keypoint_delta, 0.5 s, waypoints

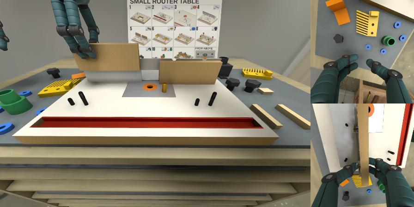R -161 55 284, 2 100 -4, 1 -4 -100, 19, tips 0 -18 145, 12 18 146, -12 18 147. L -391 40 273, 0 100 0, 26 0 -96, 18, tips 0 18 145, 12 -17 147, -12 -17 147. Base. Head 0 38. Camera 178, 0 62 79, 100 0 0

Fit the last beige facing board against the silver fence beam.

R500516501499500485499501514t500530484i500477489m500476489 L500500500502500496499500504t500500500i500500500m500500500 B500500500
